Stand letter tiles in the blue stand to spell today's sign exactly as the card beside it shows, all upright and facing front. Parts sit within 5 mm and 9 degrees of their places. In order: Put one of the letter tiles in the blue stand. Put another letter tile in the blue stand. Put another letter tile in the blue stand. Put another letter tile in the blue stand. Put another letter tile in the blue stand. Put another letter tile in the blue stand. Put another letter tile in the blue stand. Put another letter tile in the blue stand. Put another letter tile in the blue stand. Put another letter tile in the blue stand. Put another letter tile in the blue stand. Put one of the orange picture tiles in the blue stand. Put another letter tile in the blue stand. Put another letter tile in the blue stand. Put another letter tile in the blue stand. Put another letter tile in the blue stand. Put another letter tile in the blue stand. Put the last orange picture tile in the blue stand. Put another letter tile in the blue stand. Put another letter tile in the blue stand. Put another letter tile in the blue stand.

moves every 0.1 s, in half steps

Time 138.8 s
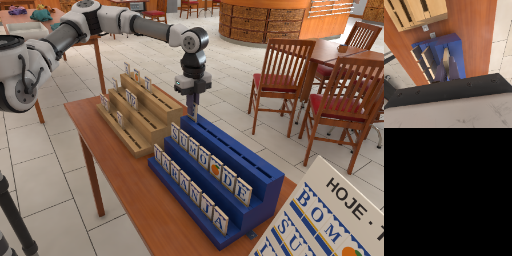C532 R501602439500600501583500555007e418535474

hold
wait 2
R500502500500500500519
hold
hold
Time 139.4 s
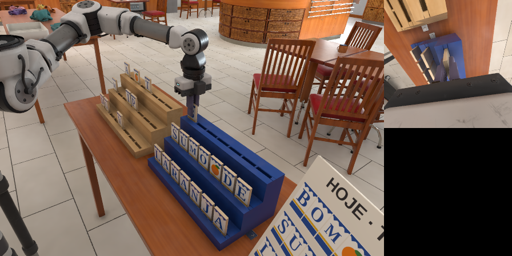C532 R501603439500600500583500555008e418536474

hold
R500500500
hold
R500484500
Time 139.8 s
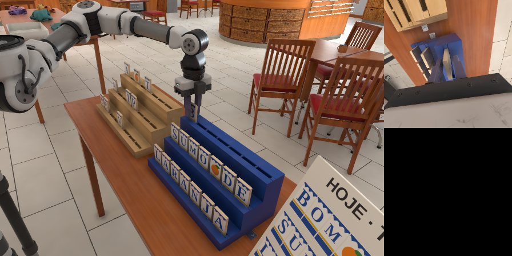C532 R501603439500600500583500555026e418536474

R500458500
R493430506
R483410514e473468497
R459420532e450498513
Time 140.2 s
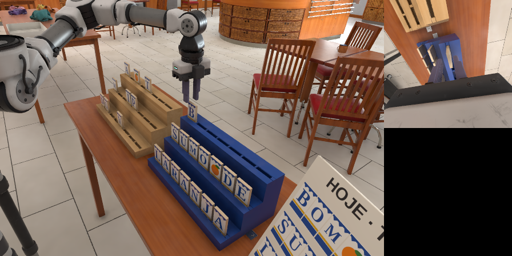C532 R499588441500600501583499555026e415531473

R432452553e424514523
R411488570e401522525
R403508573e391518519
R404520571
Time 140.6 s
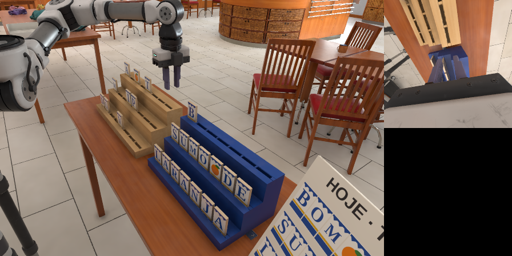C532 R482586455501600501583499555026e397534478

R407524570
R406526572e392510495
R406524572e394506487
R406524572e398512482
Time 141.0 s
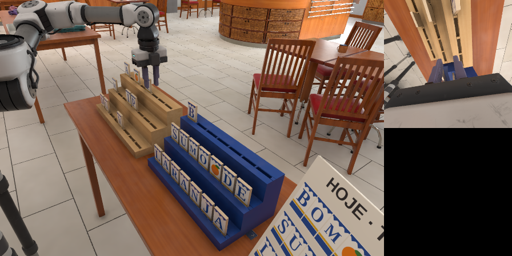C532 R463591469500600501583499555026e375537477

R406526572
R406526572
R404524571
R405524569
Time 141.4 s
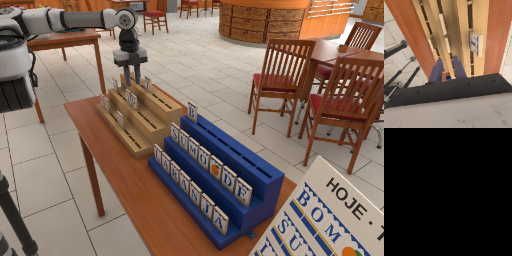C532 R444596484500600500583499555026e356542472

R406524572500500500500
R407526570
R406528572
R410532569
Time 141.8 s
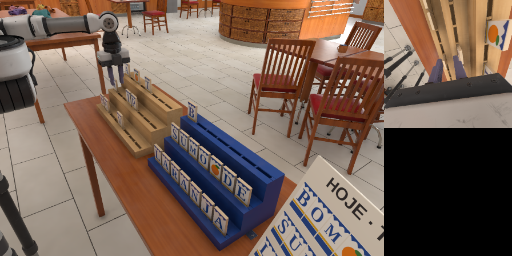C532 R425601499501600500583499555026e341547466

R410540569
R420554560
R437574548
R459578532
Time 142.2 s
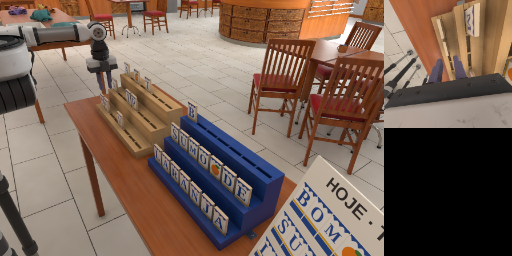C532 R410614510501600500583500555026e334554461

R480570515
R496546505
R501522498
hold
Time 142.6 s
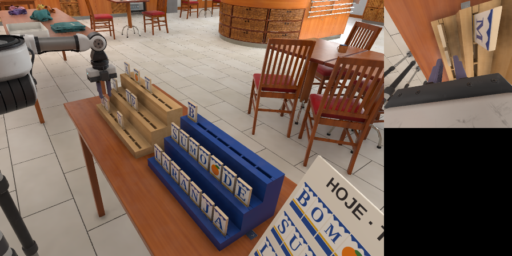C532 R409622511500600500583500555026e333558461

hold
hold
R502524501
R502550501499500502500
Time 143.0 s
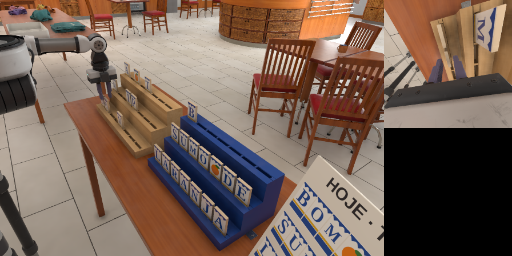C532 R409625511500600500583500555026e333559461

R502560501
R500550500500500500474
R500532500
R498516499
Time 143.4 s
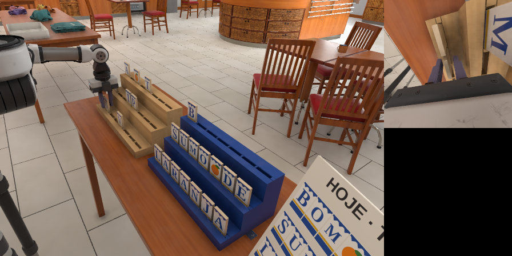C532 R409633511500600500583500555025e334564461

hold
hold
hold
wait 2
R500472500
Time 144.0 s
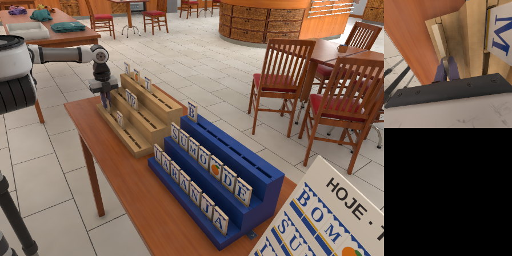C532 R409634511500600500583500555007e334564461

R500442500
R500412500
R501396498
R507386494e504448500
